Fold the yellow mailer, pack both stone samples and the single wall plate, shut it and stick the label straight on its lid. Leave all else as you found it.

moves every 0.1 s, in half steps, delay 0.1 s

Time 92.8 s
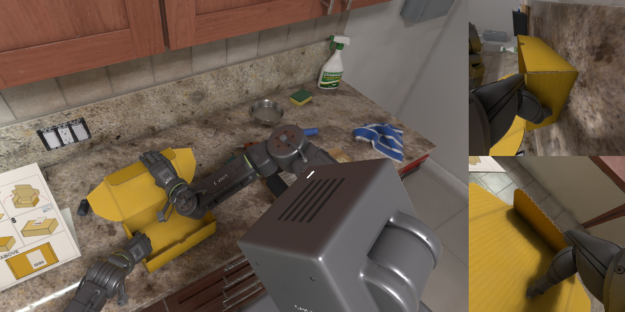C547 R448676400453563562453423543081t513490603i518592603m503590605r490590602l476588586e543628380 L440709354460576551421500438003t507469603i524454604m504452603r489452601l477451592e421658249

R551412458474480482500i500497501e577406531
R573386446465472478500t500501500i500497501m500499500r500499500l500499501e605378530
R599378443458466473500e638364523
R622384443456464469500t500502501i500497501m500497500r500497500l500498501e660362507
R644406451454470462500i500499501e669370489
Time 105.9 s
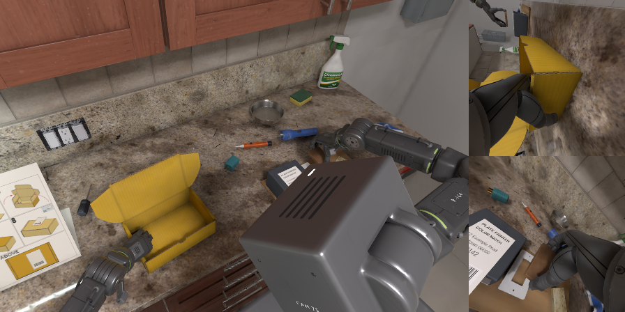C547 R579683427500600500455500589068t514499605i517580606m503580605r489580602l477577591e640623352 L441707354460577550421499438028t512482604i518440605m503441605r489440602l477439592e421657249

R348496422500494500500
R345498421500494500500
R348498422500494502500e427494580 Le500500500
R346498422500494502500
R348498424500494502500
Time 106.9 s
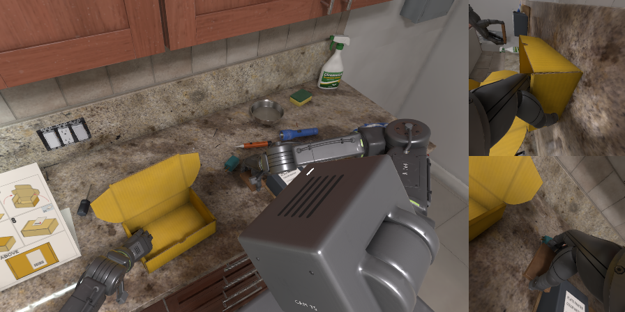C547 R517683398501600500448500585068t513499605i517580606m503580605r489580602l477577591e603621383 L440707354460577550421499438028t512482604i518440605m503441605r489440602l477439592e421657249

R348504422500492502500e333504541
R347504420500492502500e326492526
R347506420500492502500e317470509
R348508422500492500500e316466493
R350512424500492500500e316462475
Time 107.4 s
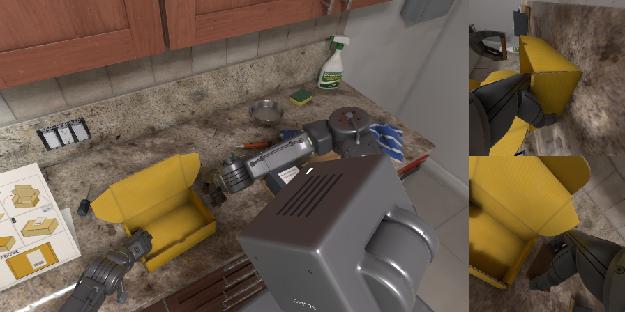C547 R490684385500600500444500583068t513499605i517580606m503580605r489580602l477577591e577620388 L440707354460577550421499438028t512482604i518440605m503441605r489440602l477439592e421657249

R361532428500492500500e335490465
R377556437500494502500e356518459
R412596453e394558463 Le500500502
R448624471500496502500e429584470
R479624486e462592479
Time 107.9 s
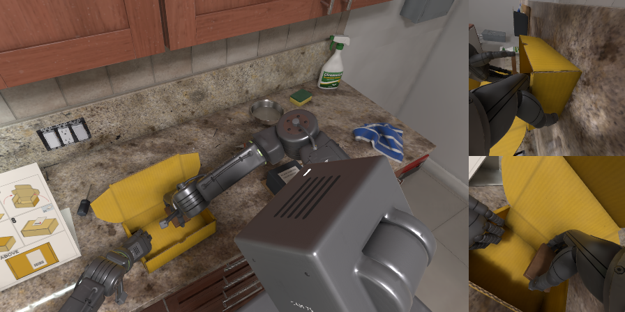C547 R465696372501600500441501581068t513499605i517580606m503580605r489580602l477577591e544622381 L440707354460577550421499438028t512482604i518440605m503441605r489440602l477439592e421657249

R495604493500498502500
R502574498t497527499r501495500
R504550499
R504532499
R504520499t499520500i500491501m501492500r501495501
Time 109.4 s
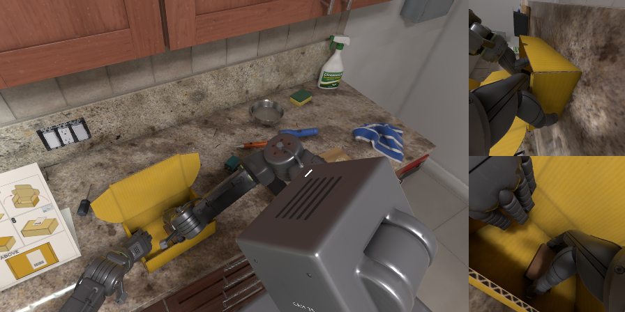C547 R464713371500600500440500580081t513490603i517588605m504592605r489590602l477585587e541634379 L440707354460577550421499438028t512482604i518440605m503441605r489440602l477439592e421657249

hold
Rm499500500
hold
Rm500498500
hold
Rm500497501
Rm500496501
hold
Rm500495501
hold
R502494500t500501500i500502499
R504468499t500505501i500499500
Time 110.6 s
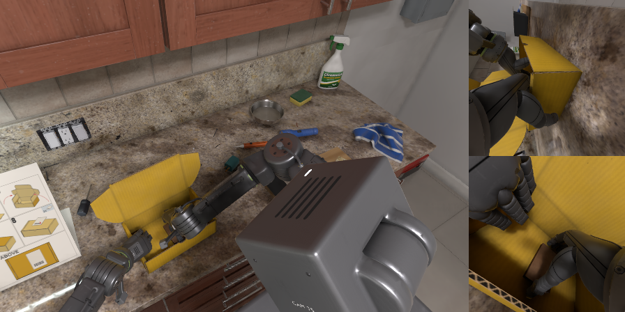C547 R464713372500600500440500580081t513490603i517589604m503591605r489590602l477588586e541634379 L440707354460577550421499438028t512482604i518440605m503441605r489440602l477439592e421657249

R504432499t500511503i500495502m500495501
R511386502500498500500t500498500i500500501m500501500e522430518
R524358510500492500500e542408527
R560366528500476500500e588404537
R602394548500460500500e642418543
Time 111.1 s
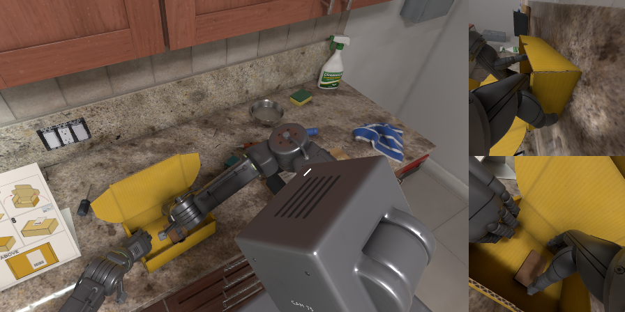C547 R465699372500600500439500579081t513492604i517588605m503589606r489590602l477588586e544626381 L440707354460577550421499438028t512482604i518440605m503441605r489440602l477439592e421657249

R638430566500446500500e686438539
R658454577498438500500e708452523
R667470579498434498500
R669476579498432498500
R669480579498432500500e701498463
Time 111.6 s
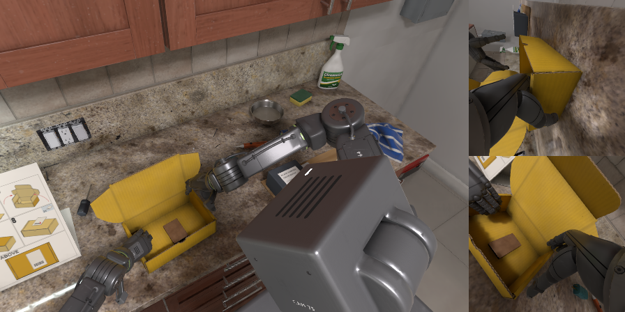C547 R488685384500600500417500556081t513490603i517588605m503589606r489590602l477588586e576613388 L440707354460577550421499439028t512482604i518440605m503441605r489440602l477439592e421657249

R669484579498434502500e686520450
R669490581500436502500
R670496583500436502500
R670500583500436502500
R667502581498436502500
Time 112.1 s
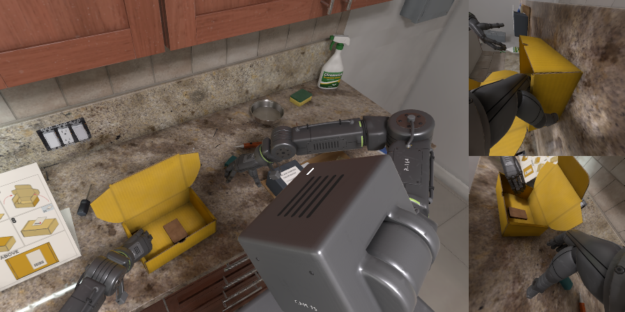C547 R520682399501600500401501516081t513490603i517588605m503589606r489590602l477588586e611615379 L440707354460577550421499439028t512482604i518440605m503441605r489440602l477439592e421657249

R667502581499436504500
R669502581498436502500
R669502581500436502500
R667502577500438502500e493506507
R649508568500448502500e481502516
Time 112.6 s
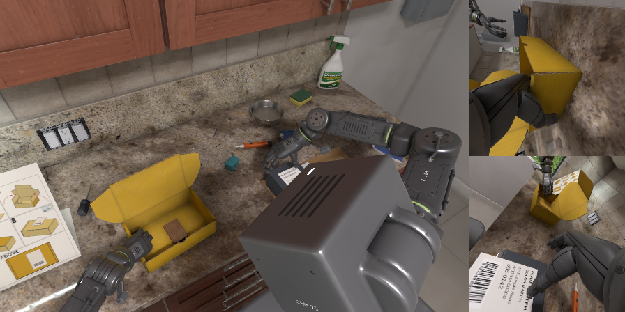C547 R552683415501600500403501474081t513490603i517588605m503589606r489590602l477588586e622621372 L441707354460577550421499439028t512482604i518440605m503441605r489440602l477439592e421657249

R627514558500460500500e471502521
R609520549500470500500e460496528 Le500504502
R593524542500480498500e453486531 Le500504500
R580528536e445478534 Le500502500
R560522528502494498500e450480529
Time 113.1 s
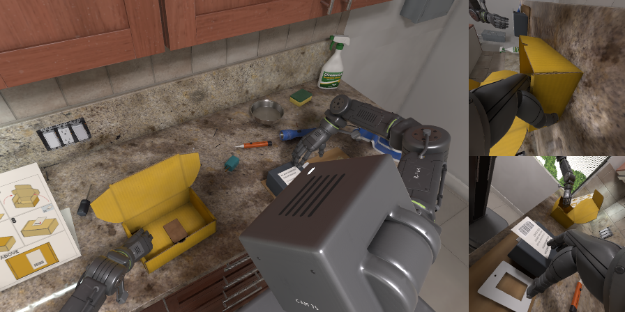C547 R576687427499600499414499449081t513490603i517588605m503589606r489590602l477588586e618621375 L441707354460577550421499438028t512482604i518440605m503441605r489440602l477439592e421657249

R538512517e465484519
hold
hold
hold
hold
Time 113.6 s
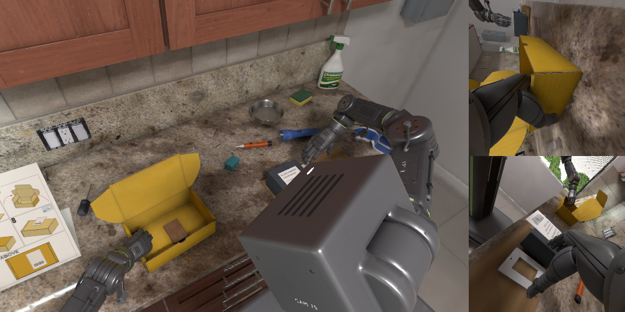C547 R584690431500600500415499447081t513490603i517588605m503589606r489590602l477588586e612618379 L441707354460577550421499438028t512482604i518440605m503441605r489440602l477439592e421657249

R500502498
R501516496502502500500
R501534496502506500500e500522502
R501554496e496538503 Le500502502
R501568496e489554506
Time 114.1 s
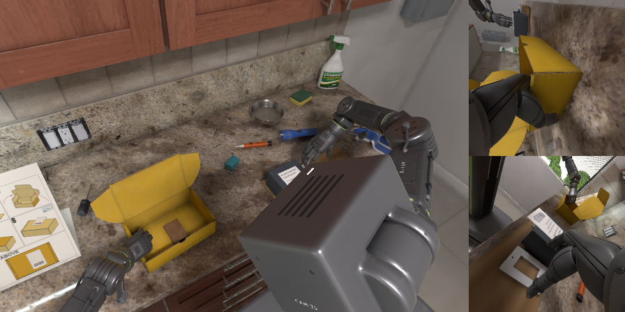C547 R584693431500600500414500448081t513490603i517588605m503589606r489590602l477588586e612619379 L441707354460577550421499439028t512482604i518440605m503441605r489440602l477439592e421657249

R501578496e479558510
R499582494m500502499e477564508
R497594494m500501500e473562507
R495502505500500498500m502498502 B500500500
hold
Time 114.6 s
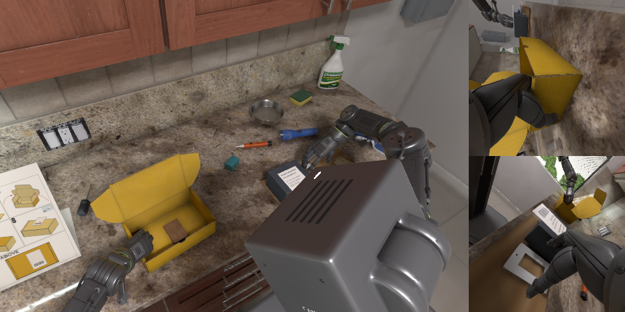C547 R585698431493600499413493451081t513490603i517588605m501591603r489590602l477588586e610626379 L441707354460577550421499439028t512482604i518440605m503441605r489440602l477439592e421657249

Rm503497503
hold
Rm499497502
hold
R500502498m499497501e495492505
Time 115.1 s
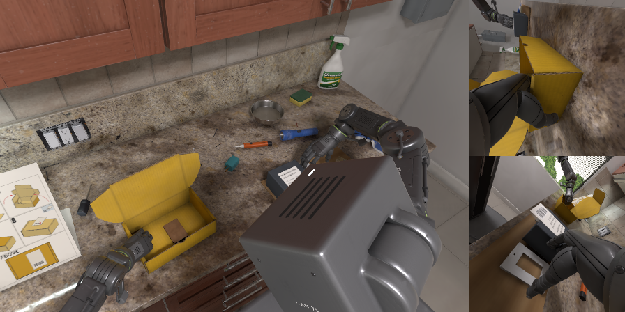C547 R584697432493600499413493450081t513490603i517588605m505590606r489590602l477588586e611626379 L441707354460577550421499439028t512482604i518440605m503441605r489440602l477439592e421658249

R502500500e492486503
R502498500m499496500
Rt500502501i500498501r500498500l500498501
R506494497501498496500t500507501i500492500m499494499r500493500l500494503
R514496497503496493500t500511501i500488500m500490499r500489500l500492504e486486511
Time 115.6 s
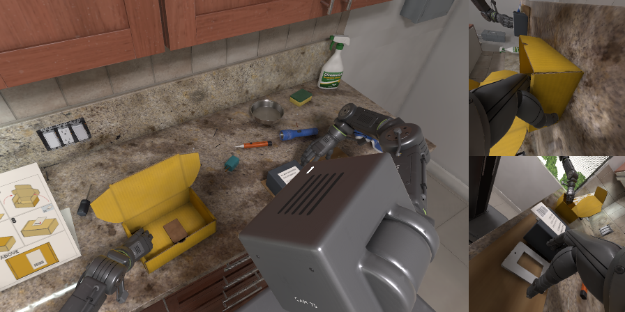C547 R585698432495600499413495450081t513491604i517586605m504586606r489588602l477587586e610624380 L441707355460577550421499439028t512482604i518440605m503441605r489440602l477439592e421657249

R520502500502494489500t500511501i500489500m500489500r500489500l500495503e476488513
R523508504504494489500i500489500m500488500r500489500e472490515
R519518503t500505499i500488500m500488500r500489500l500495502
R513526502t500504499i500494500m500490500r500489500l500490502
R506534497t500508499i500495500m500495500r500495500l500488501
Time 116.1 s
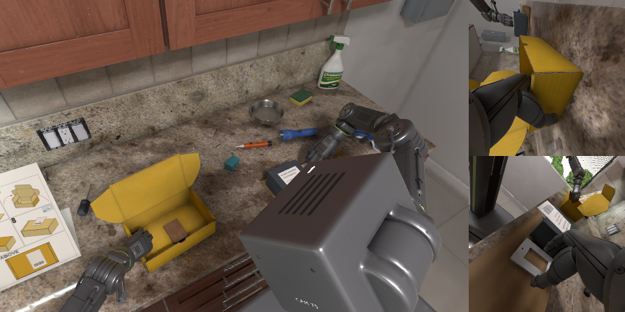C547 R589700433500600501415501447049t513505605i517566605m503567605r489569602l477575592e607623381 L441707355460577550421499439028t512482604i518440605m503441605r489440602l477439592e421657249

R504538497t500509500m500497500r500496500l500496500
R501536496500500498500t500501500i500499500l500500499
R499532496t500503500i500496500m500497500l500498499
R499522496t500501500i501500500m500499500l500499500
Ri500499500l500497500
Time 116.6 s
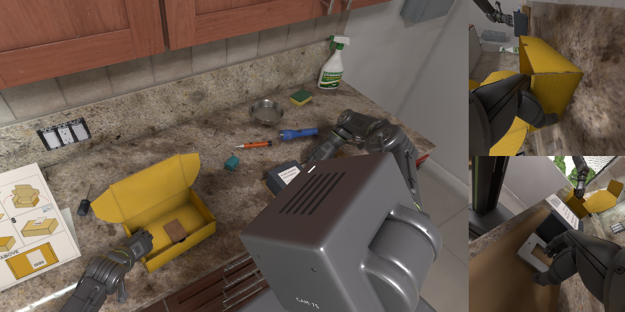C547 R589707433501600500415501447038t513512605i517562605m503563605r489565602l477567592e604629382 L441707355460577550421499439028t512482604i518440605m503441605r489440602l477439592e421657249

R499510496502500500500t500503500i500501500m500501500
R499512496i500501500
R499516496
R499516496
R499514496
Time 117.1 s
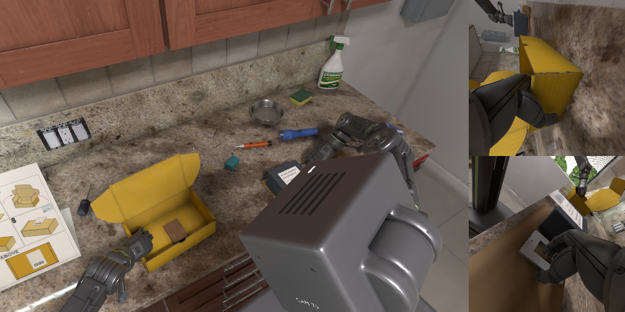C547 R589709433502600501415502447037t513514605i518564606m503564605r489565602l477566592e603631382 L441707355460577550421499439028t512482604i518440605m503441605r489440602l477439592e421657249

R499512494
hold
hold
hold
Rt500503500i500497500m500498500r500497500l500499500
Rt500505499m500499500r500496500l500497500
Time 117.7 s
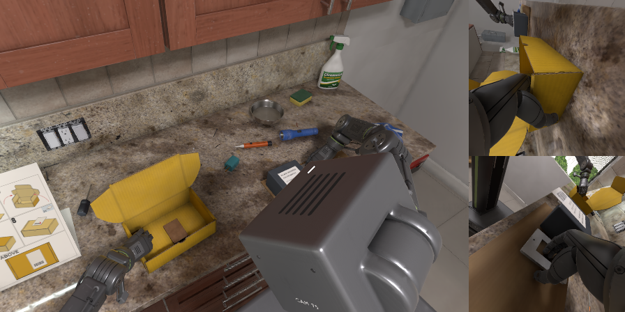C547 R589711432501600501415502447036t513515605i518563605m503563605r489564602l477566592e603633382 L441707355460577550421499439028t512482604i518440605m503441605r489440602l477439592e421657249

Rt500512498i500494499m500497499
R502500498t501518496i500490498m500495499
Rt501513497m500495499r500494500l500494500
Rt501511497i500493499m500495499r500493500l500493500
Rt501509497i500492498m500496499l500494500
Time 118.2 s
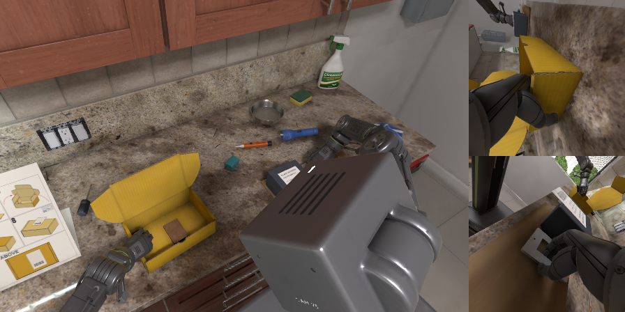C547 R589711433501600501415502447015t513529602i518556604m503558604r489558603l477560592e602633382 L441707355460577550421499439028t512482604i518440605m503441605r489440602l477439592e421657249

R499494496t501510497i499491498m500495499r500496499l500496500
R500488498t501511497i499491498l500497500
R502476500502500498500t501512496l500497500
R502460502501500496500i500491498m500497500
R502440500505500493500t501511496m500496500r500498500l500497500e539454491
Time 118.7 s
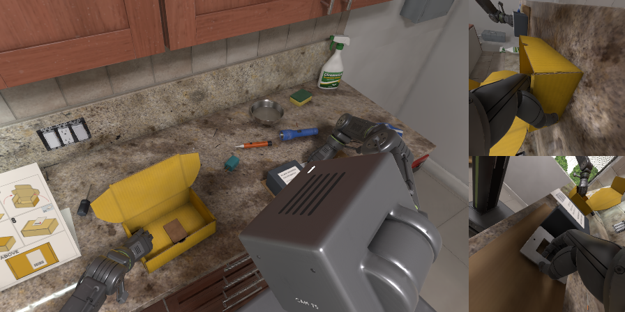C547 R589709433502600502415503447009t513532602i517553604m503554604r489554602l477554592e603632382 L441707355460577550421499439028t512482604i518440605m503441605r489440602l477439592e421657249

R502418498507500493500e556446482
R497398494507500493500t502513495i500493498m500496499l500498500e564448472
R493388493507500493500i500492498m500496499r500498499l500498500
R493410493t502514495
R495444495503500495500m500495499
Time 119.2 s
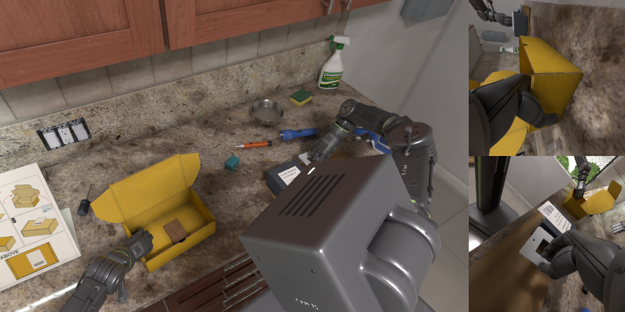C547 R589691433507600506415509448008t513531603i518551605m503552605r489553602l477550592e615620377 L441707354460577550421499439028t512482604i518440605m503441605r489440602l477439592e421657249

R497474496t502515494i499492498l500499500
Rt502516494l500498500
hold
hold
Rt503517493i500490497m501494498
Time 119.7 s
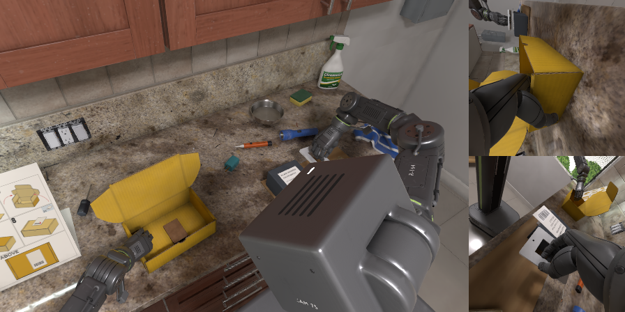C547 R589688433508599506416510447008t513531603i517551605m503552605r489552602l476548592e616619376 L441707355460577550421499439028t512482604i518440605m503441605r489440602l477439592e421657249

hold
R493490493500502500500r501500500l500499500
R477476488500506500500
R455466478500514500500
R428464464500524502500
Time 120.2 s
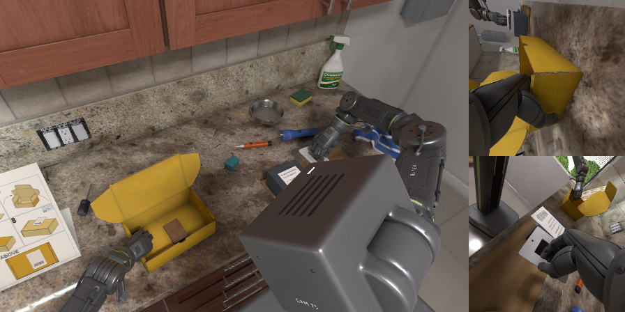C547 R587687432509599506415510449007t513531604i518550605m504551605r490553602l476547592e617619376 L441707355460577550421499439028t512482604i518440605m503441605r489440602l477439592e421657249

R408472452500532502500
R394482442500536502500t503519492r500499500
R389492437500538502500
R387498435500538502500
R384498434500538502500
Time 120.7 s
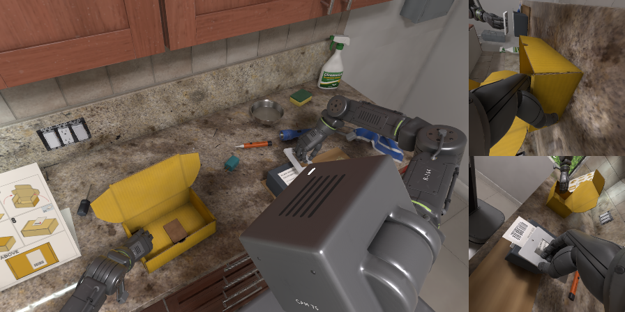C547 R570683423510599504406511468007t513531604i518550605m504551605r490553602l476547592e623618371 L441707355460577550421499439028t512482604i518440605m503441605r489440602l477439592e421657249

R384500434500538502500
R386500433501538504500
R386500433501538504500
R386502433501538504500
R386502433500538502500
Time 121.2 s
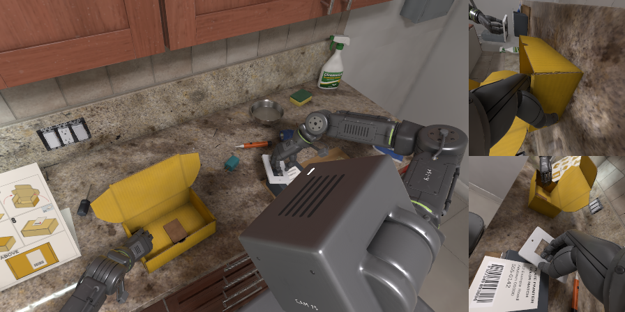C547 R548683412510599502401510492007t513531604i518550605m504551605r490553602l476547592e623617371 L441707355460577550421499439028t512482604i518440605m503441605r489440602l477439592e421657249

R386502433500538502500e453492533
R387502435500538502500e444490537
R385500436501540504500e430492541
R385500436501540504500e418488543
R384500434501540504500e404488544
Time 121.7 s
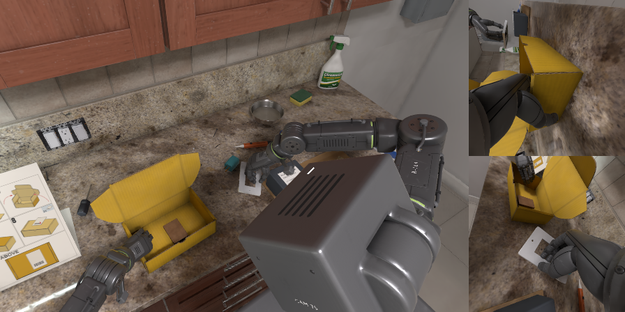C547 R526684400510599500402510518007t513531604i518550605m504551605r490553602l476547592e614615377 L441707355460577550421499439028t512482604i518440605m503441605r489440602l477439592e421657249

R386502433501540504500
R387504435501540504500
R387506437501540504500t504519492
R387506437501542504500
R387508437501542504500e362512521
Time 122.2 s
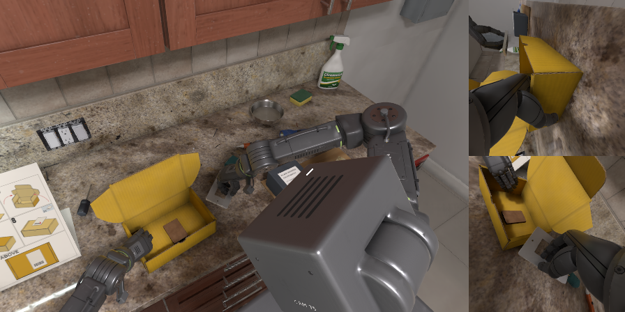C547 R502685387509600498411509545007t514531604i518550605m504551605r490552602l476547592e590614386 L441707354460577550421499439028t512482604i518440605m503441605r489440602l477439592e421658249

R387508437501542504500e356512512
R387508437500542502500e350514501
R387506437500542502500e348506489
R389508437500542502500e350508479
R394516440500540502500e354514468
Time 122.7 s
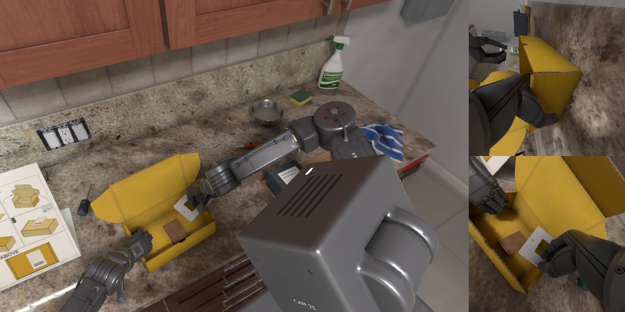C547 R480687375508600495427509567007t514531604i518550605m504551605r490552602l476547592e562616387 L440707354460577550421499439028t512482604i518440605m503441605r489440602l477439592e421658249

R402538445498536500500
R421564456495528497500
R446590471491518494500
R469600485488510492500
R487590494491504494500
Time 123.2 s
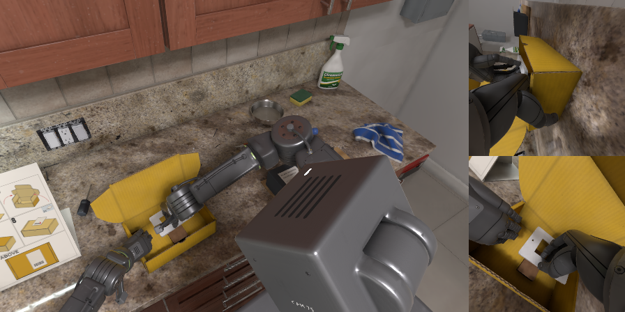C547 R465697368509599491440512579007t514531604i518550605m504551605r490552602l476547592e543622381 L440707354460577550421499439028t512482604i518440605m503441605r489440602l477439592e421657249

R498570498493502495500
R502550502
R504536501
R504524499
R504514499t502511496i499495498m500497499
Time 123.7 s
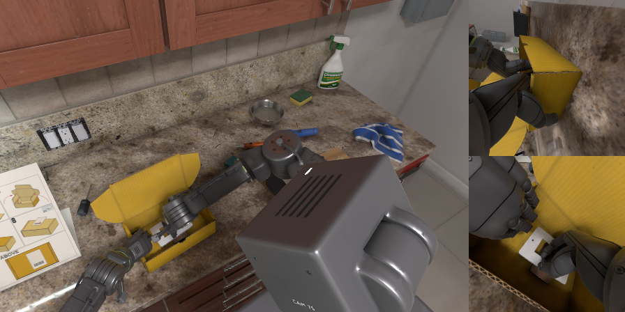C547 R464709367512598487441517579007t514531604i518550605m504552605r490552602l476547592e539632378 L440707354460577550421499439028t512482604i518440605m503441605r489440602l477439592e421657249

R504508499t500501500i500499500m500499500
Rt500499500i500501500m500501500r500501500l500501500
Rt500498500i500501500m500501500r500502500l500502500
Rt500497500i500502499m500502499r500503500l500503500
Rt500496501i500503500m500503500r500504500l500504500
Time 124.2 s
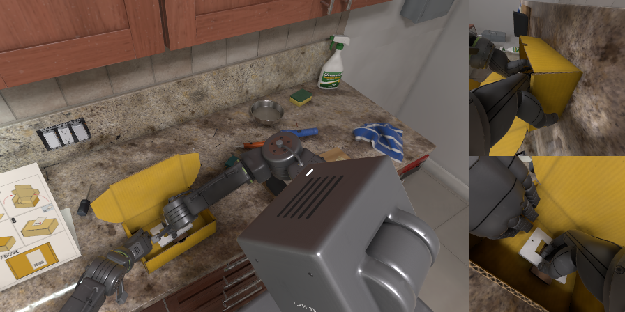C547 R464710367512598487441517579009t514530603i518552605m504553605r490554602l476548592e539632378 L440707354460577550421499439028t512482604i518440605m503441605r489440602l477439592e421657249

Rt500489501i500508500m500506500r500507500l500510500
Rt500487501i500509500m500504500r500505500l500509500
Rt499485501i500509500r500502500l500507500
Rt499488501i500508501m499503501l501504500
Rt499491501i500508502
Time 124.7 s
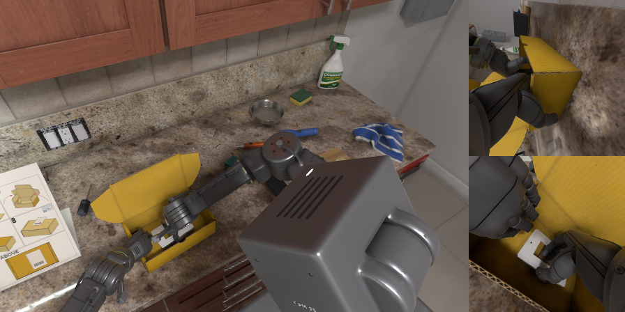C547 R464710367511598487441517579025t513519604i518556604m504557604r490560602l476559592e539633378 L440707354460577550421499439028t512482604i518440605m503441605r489440602l477439592e421657249

Rt500501501i500506502m499502501
Rt501511499i500501501m500499500
Rt501519497i500497500m500497500
Rt500502500i500502501m500502501
Ri500504502
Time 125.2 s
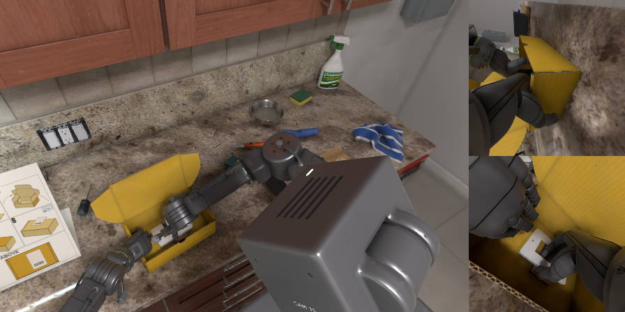C547 R464710367511599487441517579016t513527603i518555604m503556605r490559602l477560592e539633378 L440707354460577550421499439028t512482604i518440605m503441605r489440602l477439592e421657249

Rt499492501i500506502m500504501
Rt500497501m500504501
R506484499500500500500t500499500i500506501m500504501
R506452501503500504500i500507501l500501500
R513408506507502507500t500499500i500508501m500504500r499501500l500502500
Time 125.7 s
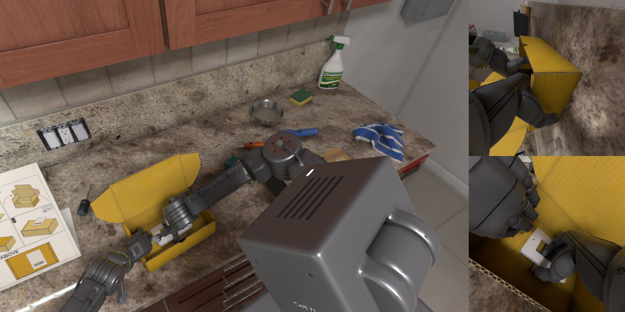C547 R464709367511599487441517579027t512520605i518559605m503560606r490559602l477560592e539632378 L440707354460577550421499439028t512482604i518440605m503441605r489440602l477439592e421657249

R525368512512506512500i500501500m500500499l500501500e533402523 Le501500504
R560372528514518512500t500494500i500503500m500504500r500506500l500506500e545378522
R599402551514532508500t500498500i500498499m500499500r500501500l500501500e563370521
R633440571511544504500t500494500i500504500m500505500r500506500l500506500e587394523
R654466584509550502500t500499500i500500499m500501500r500501500l500503500e606430523
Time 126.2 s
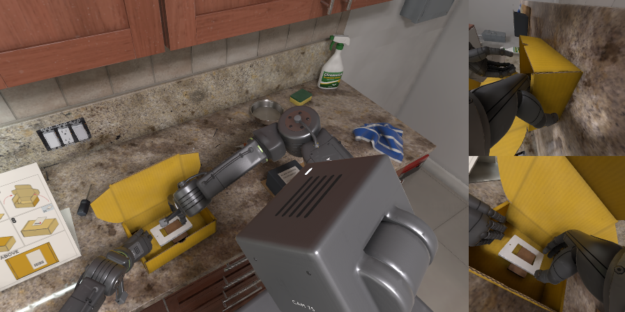C547 R473689372504600495449507586034t512516605i518563605m503563605r489563602l477564592e546616382 L440707354460577550421499439028t512482604i518440605m503441605r489440602l477439592e421657249

R663478588506554501500t500494500i500505500m500506500r500506500l500506499e624456524
R665484590506554501500t500499500i500501500m500502500r500501500l500505500e621458515
R666490588506554501500t500494500i500506500m500505500r500505500l500504500e623468508
R666494586504550501500t500490500i500510500m500509500r500509500l500507499e630478501
R667500581504546499500t500489500i500510500m500510500r500510500l500506498e637494495
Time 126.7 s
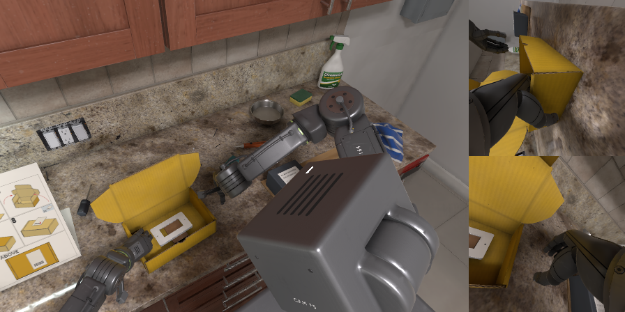C547 R506685391500600499484501599050t512508605i518571605m503571605r489571602l477574592e574604386 L441707354460577550421499439028t512482604i518440605m503441605r489440602l477439592e421657249

R669504579502542498500e646508488
R671508577502540498500l500502499e646516477
R671512577500538498500i500501500e648524467
R670512575500536498500e649538457
R668514573500536498500e652562444
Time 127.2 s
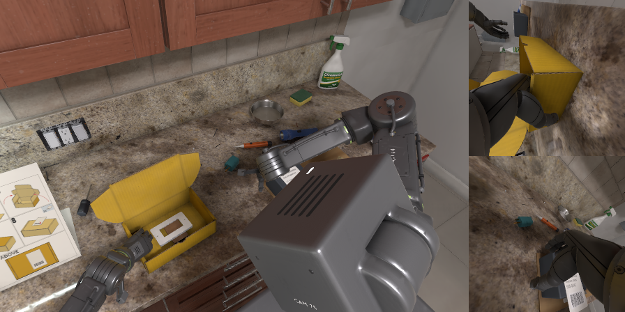C547 R534686405500600499507501600064t512501605i518577605m503578605r489577602l477576591e596605383 L441707354460577550421499439028t512482604i518440605m503441605r489440602l477439592e421657249

R668512573500534498500e641574436
R670514575502536498500e629574428
R671512577502536498500e607560428
R672512574502536498500
R670510575502536498500
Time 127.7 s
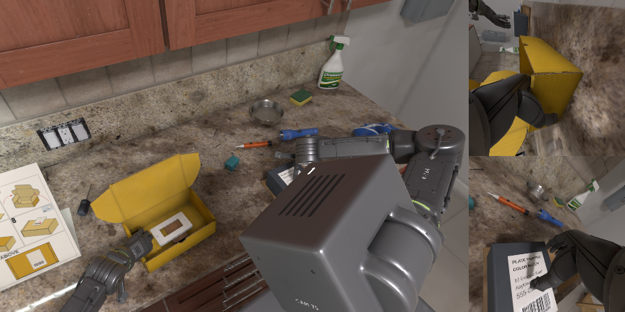C547 R569689421500600499532501595064t512501605i518577605m503578605r489577602l477577591e626619369 L441707355460577550421499439028t512482604i518440605m503441605r489440602l477439592e421658249

R668510573502536500500
R668510575502536500500
R668512575502534500500
R664526574502532498500
R657544569502526498500
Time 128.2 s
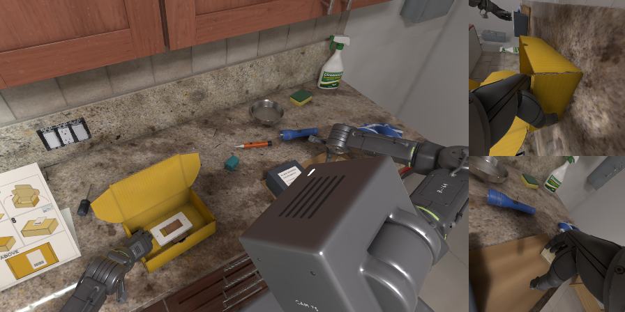C547 R597691435500600499551501586064t512501605i518577605m503578605r489577602l477577591e634623361 L441707355460577550421499439028t512482604i518440605m503441605r489440602l477439592e421658249

R628554558502518498500
R597556541
R560542526
hold
hold
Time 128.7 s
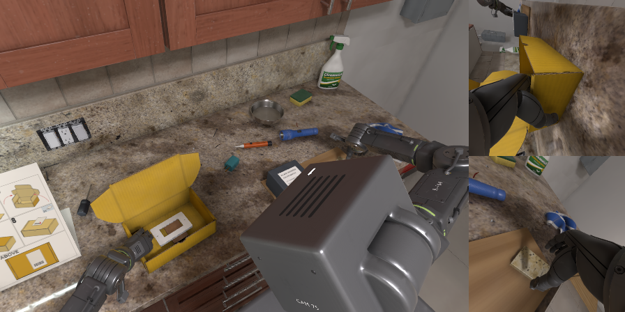C547 R619701444500600498559501581064t512501605i518577605m503578605r489577602l477577591e633624362 L441707355460577550421499439028t512482604i518440605m503441605r489440602l477439592e421658249

R502502500
hold
hold
R501524494502500502500
R500548490
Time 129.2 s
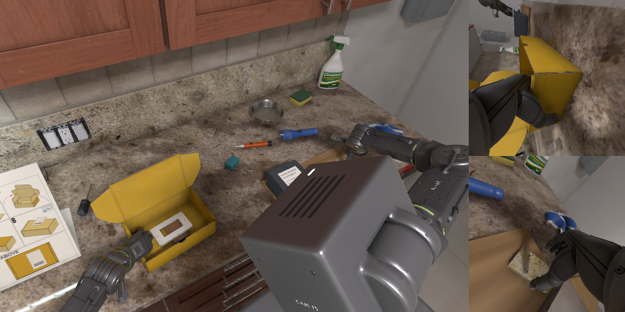C547 R619701445501600499559500581064t512501605i518577605m503578605r489577602l477577591e632624363 L441707355460577550421499439028t512482604i518440605m503441605r489440602l477439592e421658249

R502558489
R501552492
R499534494502500500500
R499522496
hold
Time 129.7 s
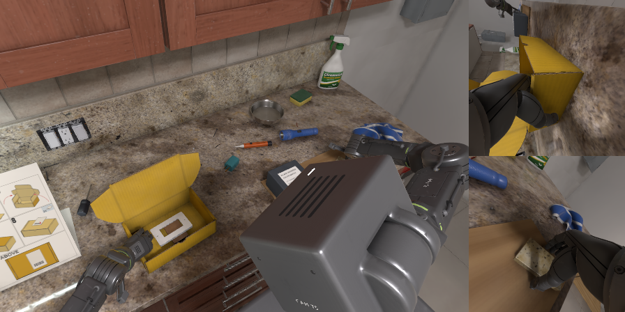C547 R620711444500600500559500581064t512501605i518577605m503578605r489577602l477577591e630625365 L441707355460577550421499439028t512482604i518440605m503441605r489440602l477439592e421658249

hold
hold
Rt500502500i500498500m500497500r500497500l500497501
Rt500507500i500492500m500491500r500491500l500492501
Rt500511500i500488500m500488500r500487500l500489500
